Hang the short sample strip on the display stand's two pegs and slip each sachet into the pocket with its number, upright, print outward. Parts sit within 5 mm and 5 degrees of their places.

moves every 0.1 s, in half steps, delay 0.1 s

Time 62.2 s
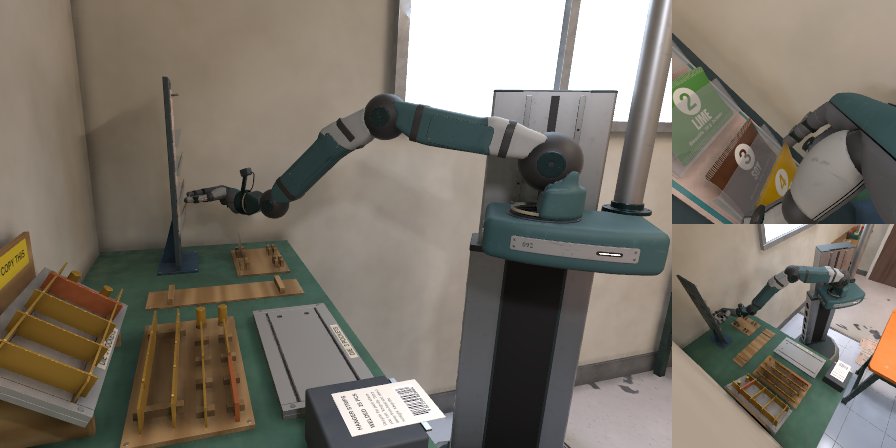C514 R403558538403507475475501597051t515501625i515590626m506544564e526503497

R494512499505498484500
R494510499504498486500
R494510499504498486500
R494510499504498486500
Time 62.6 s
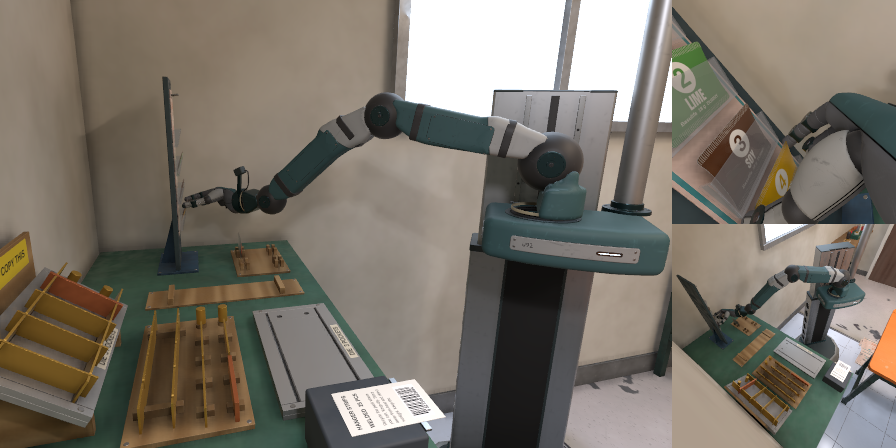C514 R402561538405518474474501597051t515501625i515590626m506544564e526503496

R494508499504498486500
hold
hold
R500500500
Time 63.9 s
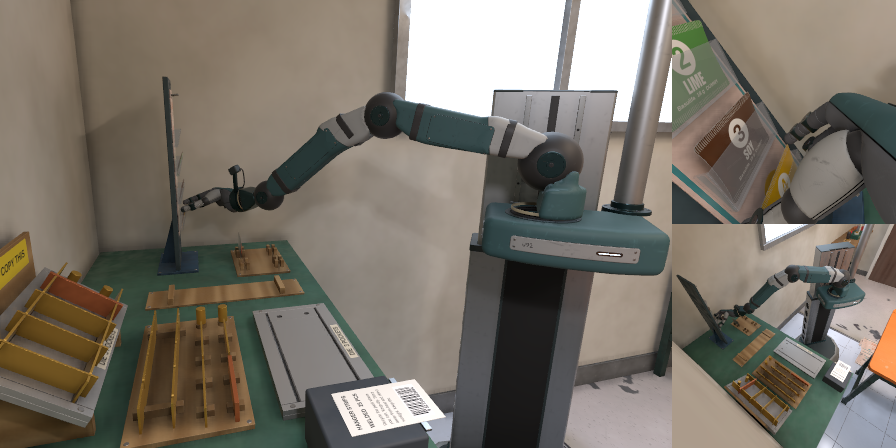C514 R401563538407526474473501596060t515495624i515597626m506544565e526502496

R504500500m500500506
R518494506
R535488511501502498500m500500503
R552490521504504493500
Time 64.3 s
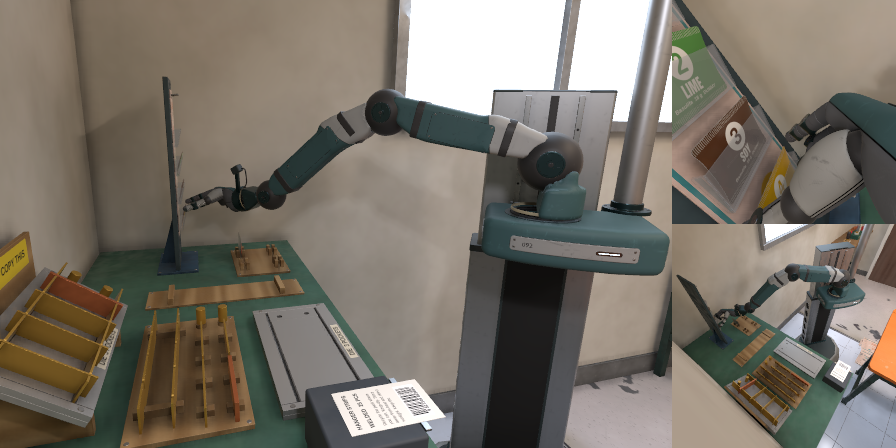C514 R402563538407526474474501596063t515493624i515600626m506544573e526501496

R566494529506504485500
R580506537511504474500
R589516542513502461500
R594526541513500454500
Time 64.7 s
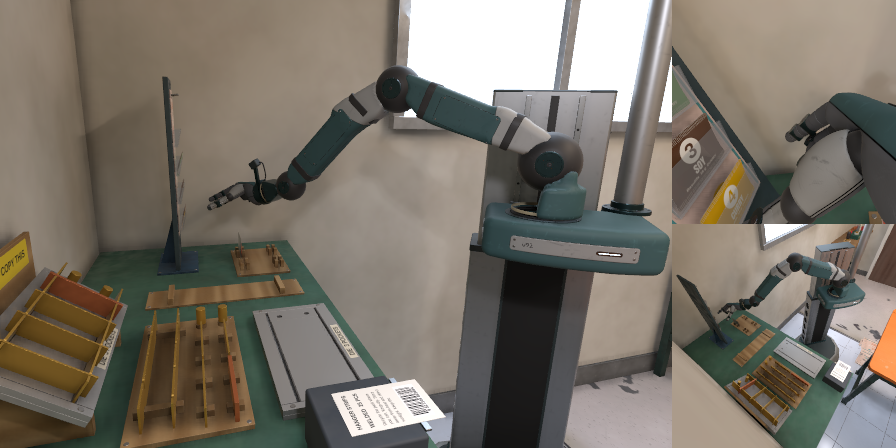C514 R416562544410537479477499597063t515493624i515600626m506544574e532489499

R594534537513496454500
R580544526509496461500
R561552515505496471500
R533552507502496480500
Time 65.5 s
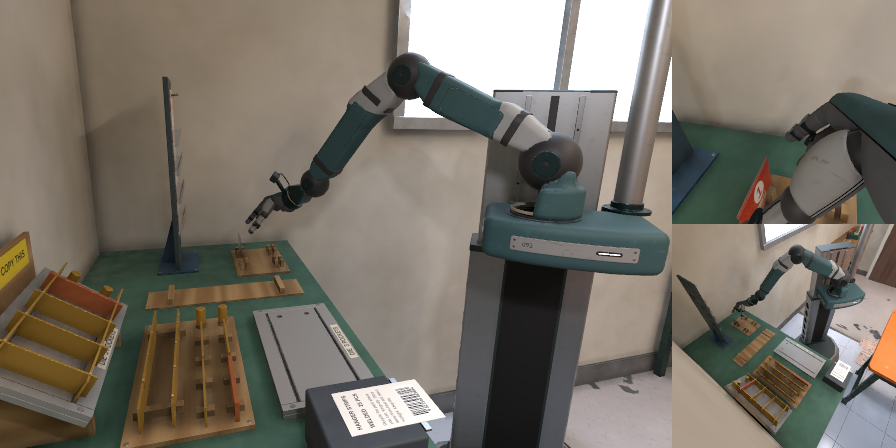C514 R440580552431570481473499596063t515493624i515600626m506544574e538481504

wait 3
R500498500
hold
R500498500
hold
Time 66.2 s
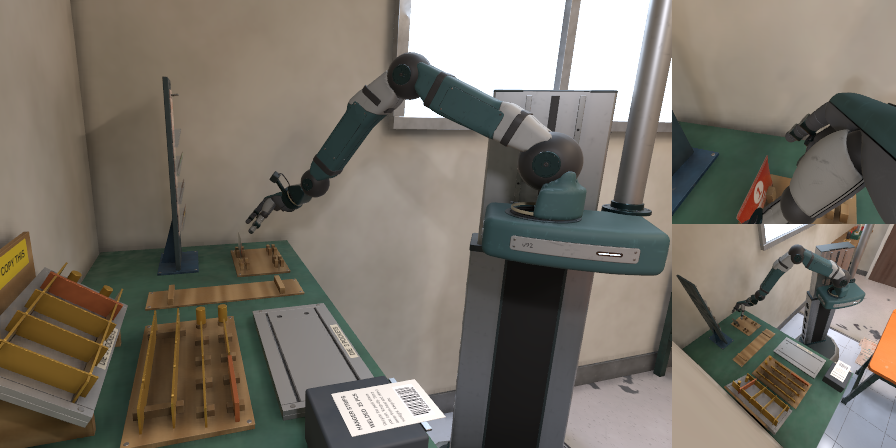C514 R440579552431570481473499596063t515493624i515600626m506544574e538481504

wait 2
R489514498501498498500
R479526497
R475532495498498499500
R478530494498498499500
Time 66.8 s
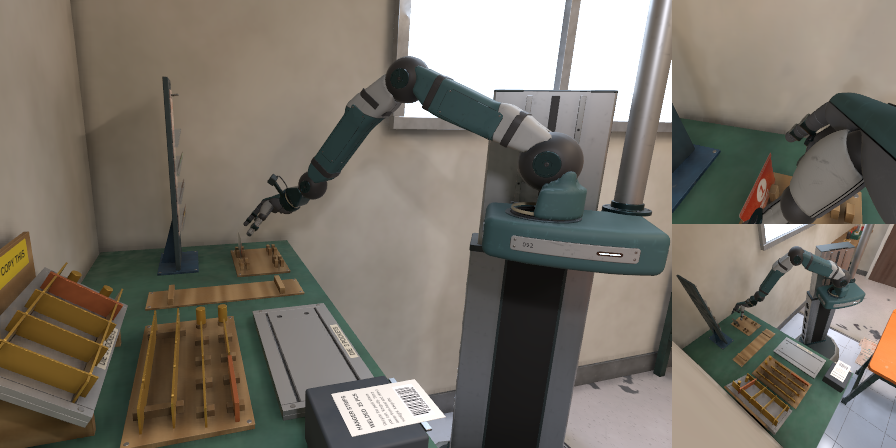C514 R439581552432571481472499596063t515493624i515600626m506544574e537484504

R481526493500498500500
R484520495
R490512497
hold
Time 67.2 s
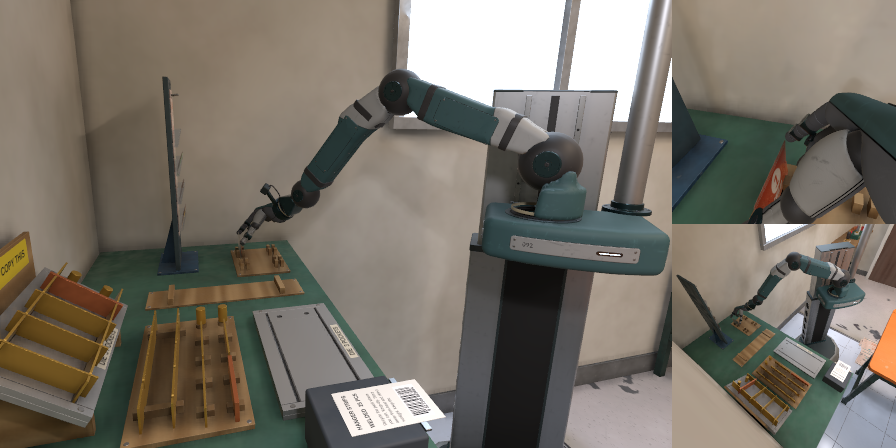C514 R434587551433571479471500596063t515493624i515600626m506544574e534490504

hold
R502500501500500500500
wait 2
R500500500t500512500i501491500
hold
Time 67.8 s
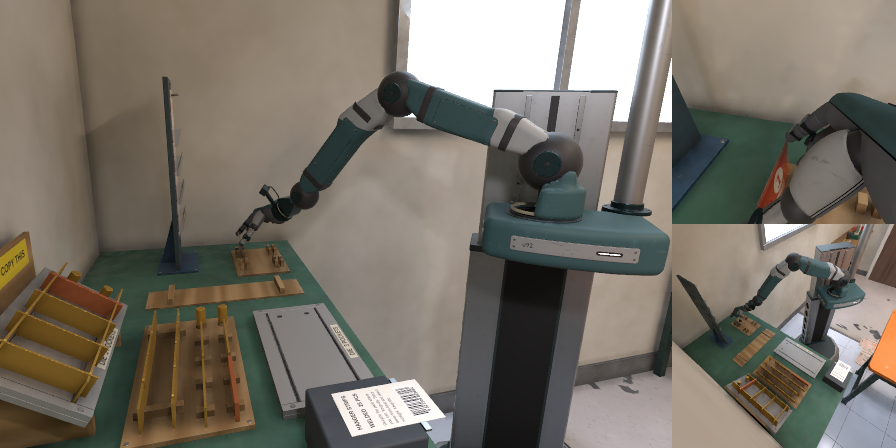C514 R433588551432571479471500596063t515494624i515599626m506544574e534491504

Rt500511500i500491499
Rt500498500i500502500
Rt500502501i500498501m500500499
Rt500504500i500496501m500500497
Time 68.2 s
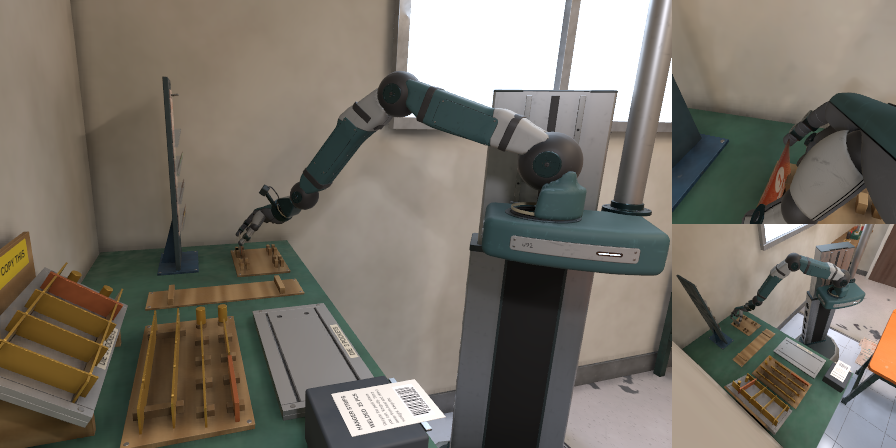C514 R433588551432571479471500596051t515502624i515593625m506544574e533491504

Rt500507500i500493500
Rm500500497
Rt500506500m500500497
Rt500507500m500500497
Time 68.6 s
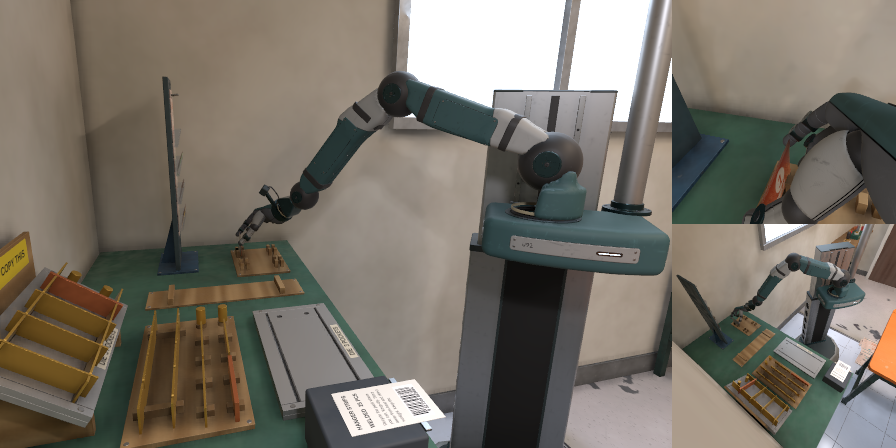C514 R433588551432571479471500596050t515503625i515592625m506544570e533491504

Rm500500497
R500490500i500494501m500500497
R500470500
R498446499m500500497
R496428500501500503500
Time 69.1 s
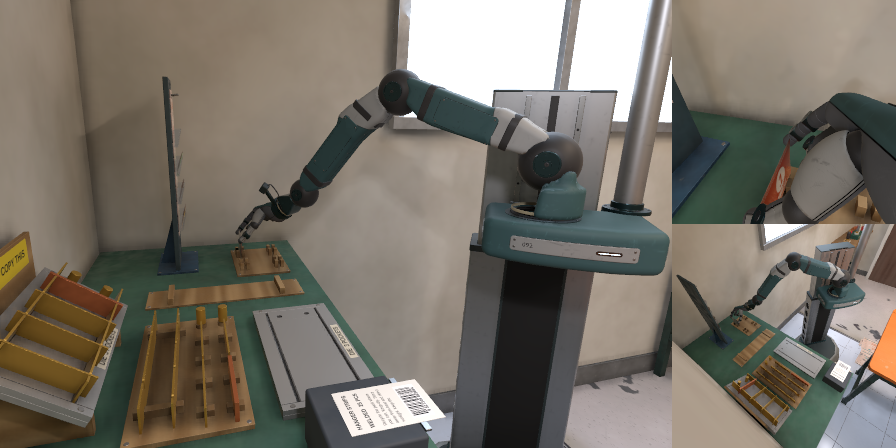C514 R433586551432571479471500596049t515504624i515592626m506544566e534489504

R487414499499502506500
R479402497497504510500
R471390495497504517500
R466380492497504521500
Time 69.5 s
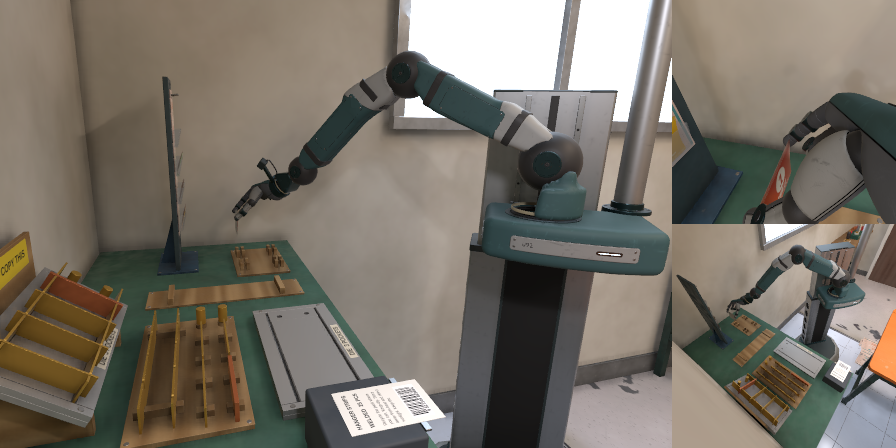C514 R431568551429567479472500596049t515504624i515592626m506544564e538480501

R464374491495504520500
R469372489494504522500
R473372487494504522500
R477372484494502522500
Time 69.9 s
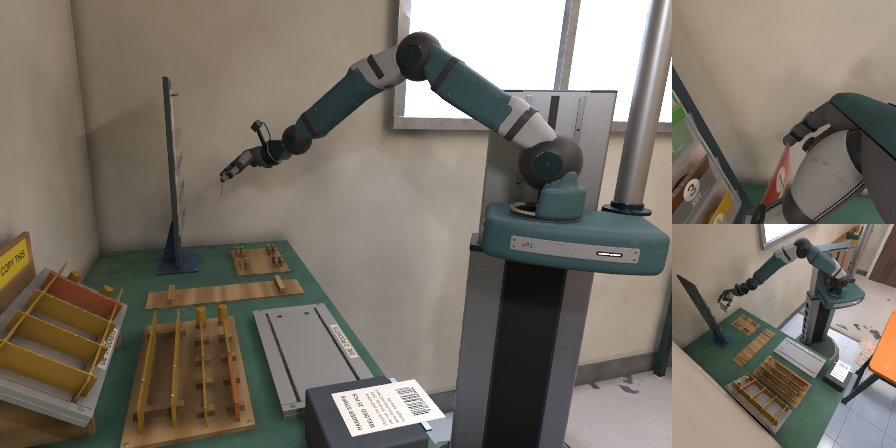C514 R423541549419555480475499597049t515504624i515592626m506544564e542471497

R479372481494502522500
R481374477493502524500
R476390477495500520500
R463414476495498516500
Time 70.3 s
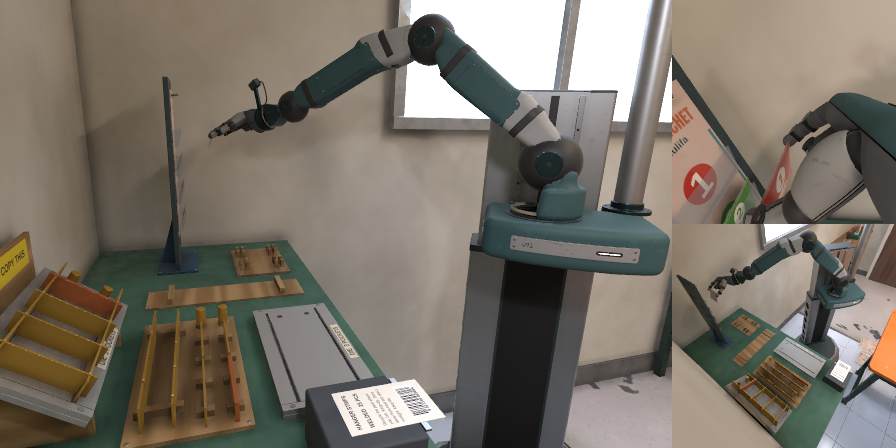C514 R419517546412542479477499597049t515504624i515592626m506544564e547463492

R454444476496496511500
R452474479497496505500
R464492486
R482500494499498502500
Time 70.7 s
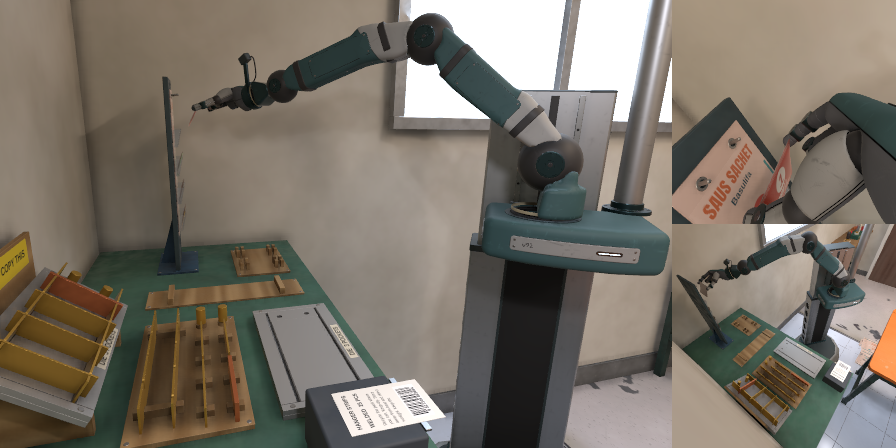C514 R410500540408532476475500597049t515504624i515592626m506544564e544465491

hold
hold
R490502494501498498500
R477506489502496497500
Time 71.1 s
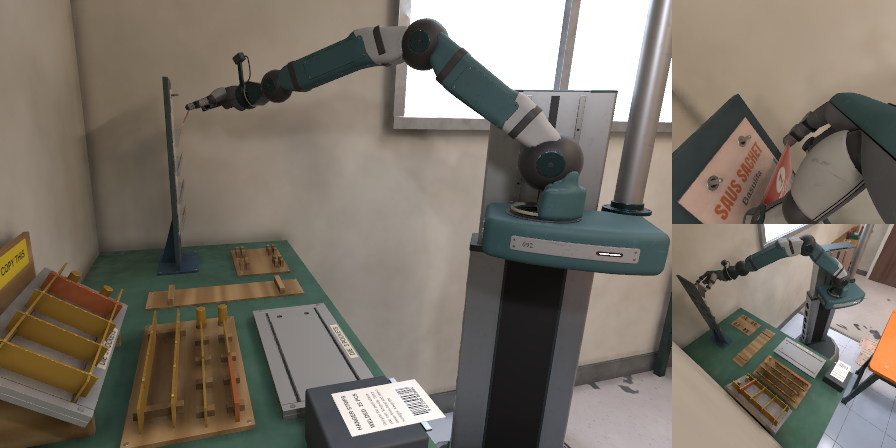C514 R407500540408531475474500597049t515504624i515592626m506544564e543467491

R478514490502496492500
R487520495504496489500
R490526497504496489500
R489528498504496489500
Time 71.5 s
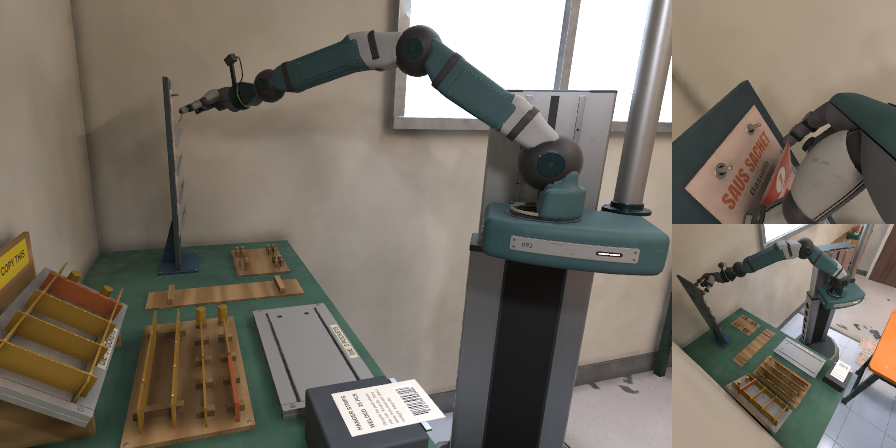C514 R403503538411537474472500596049t515504624i515592626m506544564e540470491

R488530497504496489500
R490526497502498492500
R494514499500498496500
R498506499
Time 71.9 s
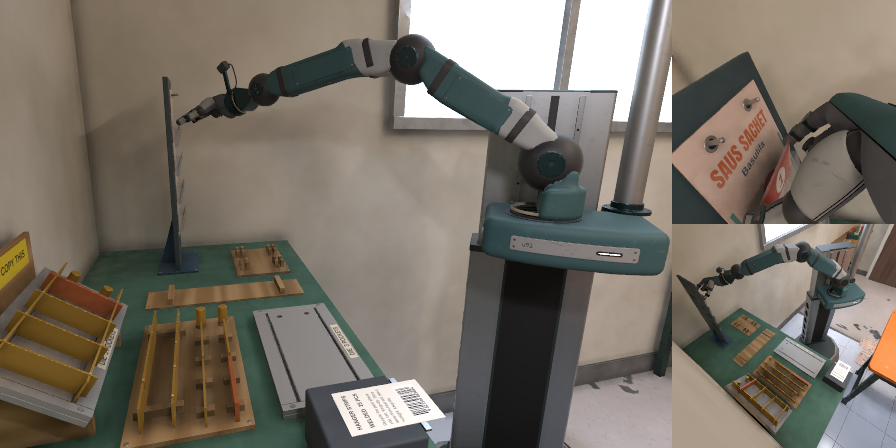C514 R401509537415544473469500595049t515504624i515592626m506544564e537474492

hold
hold
R500498500500500500500
hold
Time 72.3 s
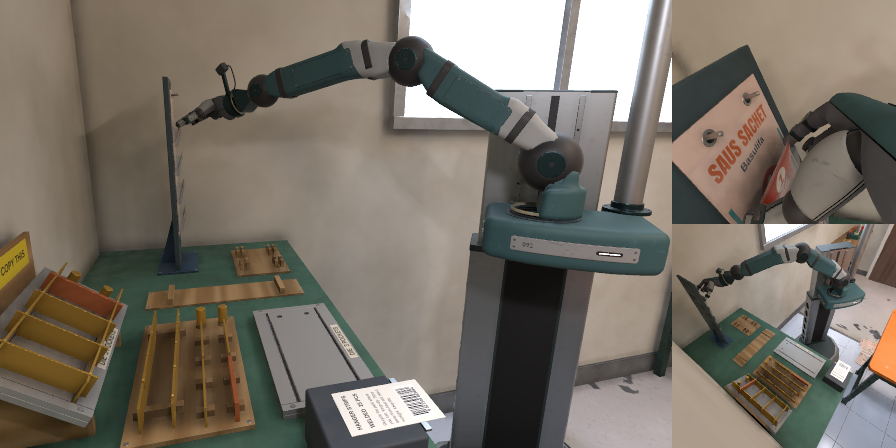C514 R401510537415545472469500595049t515504624i515592626m506544564e536475492

Rt500503500i500497500
Rt500501500i500499500
Rt500498500i500502500
Rt500496500i500504500
Rt500490500i500508500m500500503
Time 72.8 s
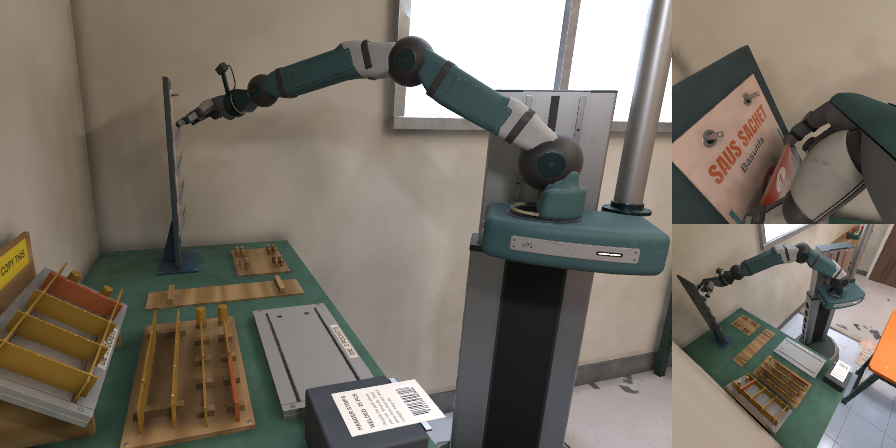C514 R401510537415545472469500595051t515503624i515593625m506544564e536475492

Rm500500506
Ri500503500m500500506
Rt500499500m500500506
R511496504m500500504
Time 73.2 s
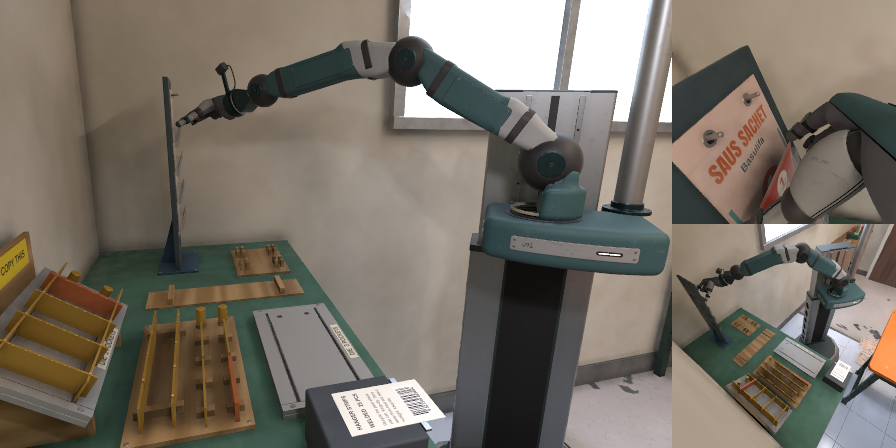C514 R401510537415545472469500595064t515493624i515601625m506544569e536475492

R530490508500502500500m500500503
R552486507501502498500
R567484500503502499500m500500501
R578488485
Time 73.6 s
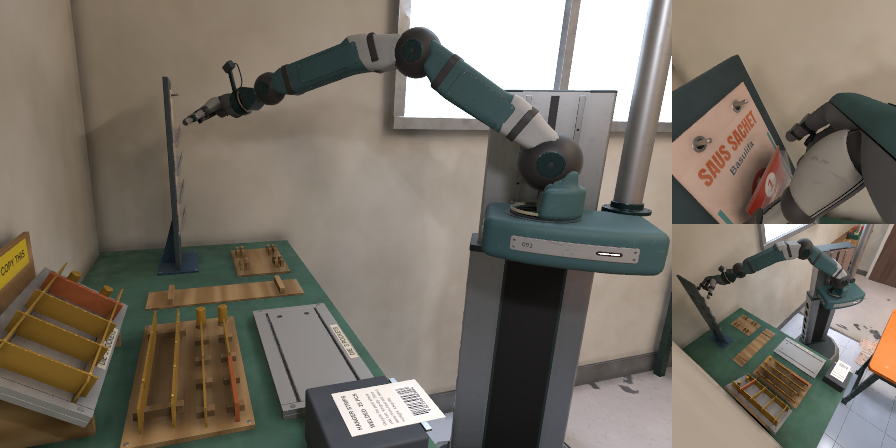C514 R405509538415545473470500595064t515493624i515601625m506544573e541469491

R584494468
R584500454
R580504450498498499500
R568504451
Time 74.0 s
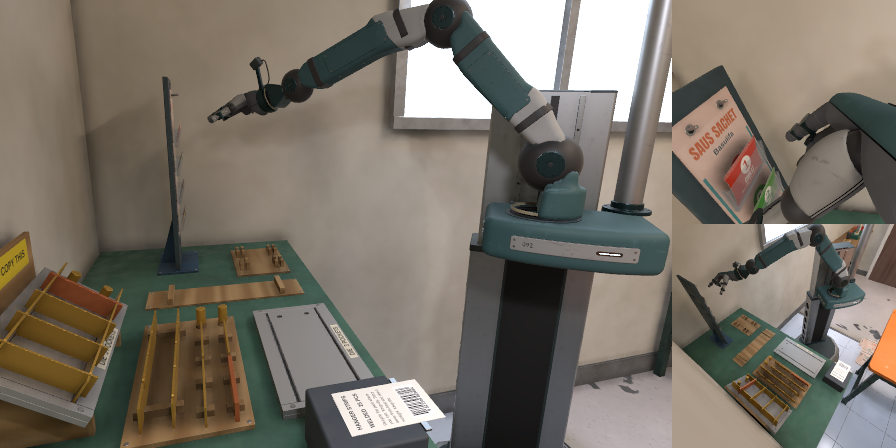C514 R424507533414545475471499596064t515493624i515601625m506544574e554455486

R553504461
R534502474
R514502485
hold
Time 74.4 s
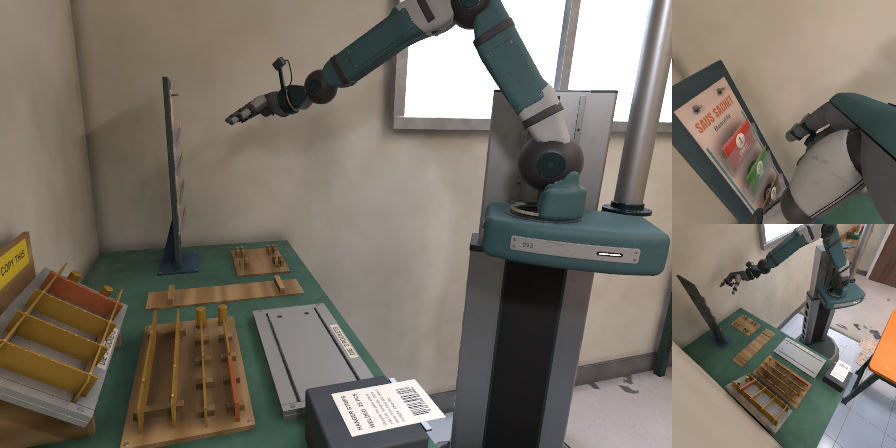C514 R436507525415545474470499595064t515493624i515601625m506544574e564448481

hold
R498500499500500500500
hold
hold
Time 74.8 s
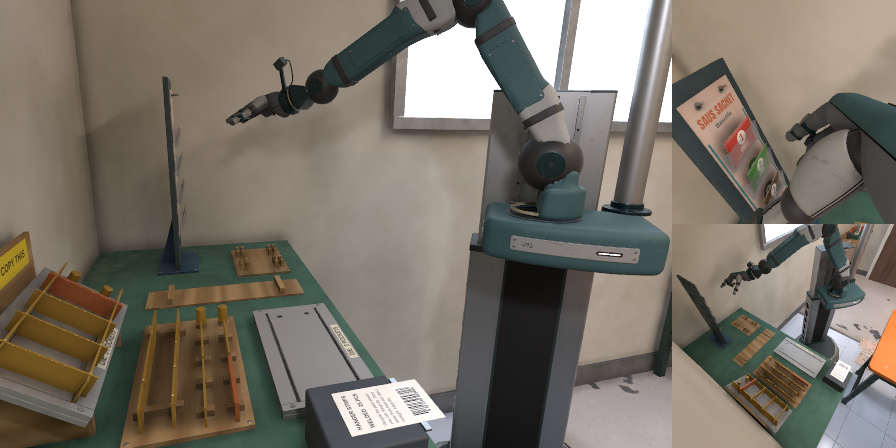C514 R436507524415545473470500595064t515493624i515601625m506544574e564448481

hold
hold
hold
hold
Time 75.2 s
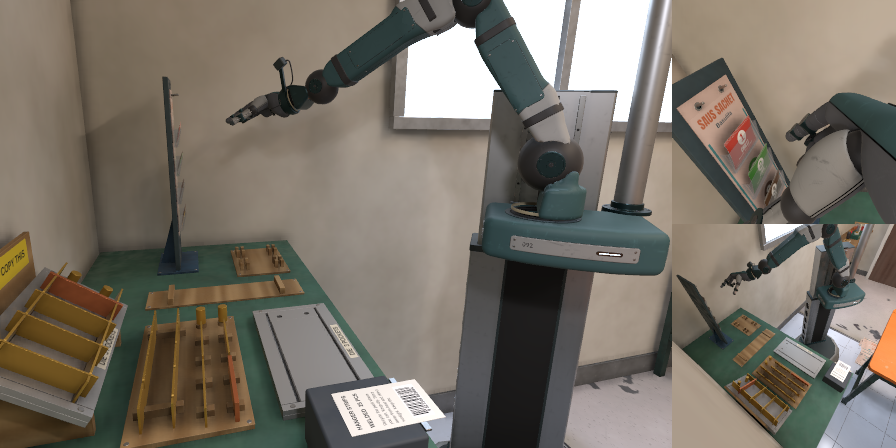C514 R436507524415545473470500595064t515493624i515601625m506544574e564448481

hold
hold
hold
hold
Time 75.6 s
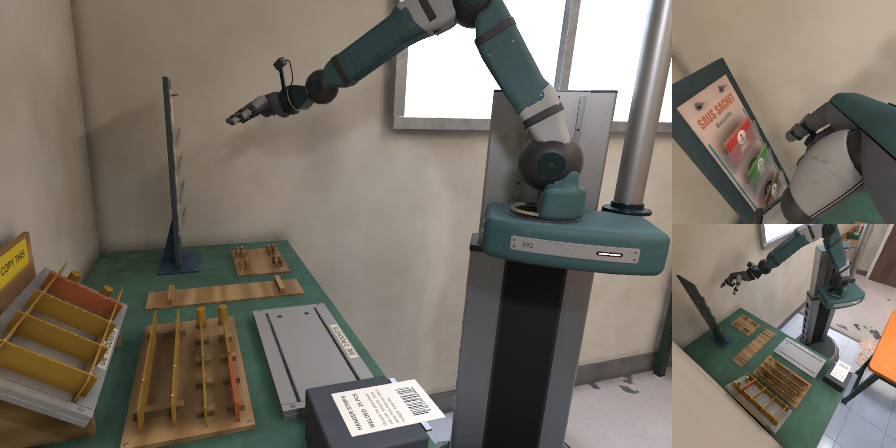C514 R436507524415545473470500595064t515493624i515601625m506544574e564448481

done
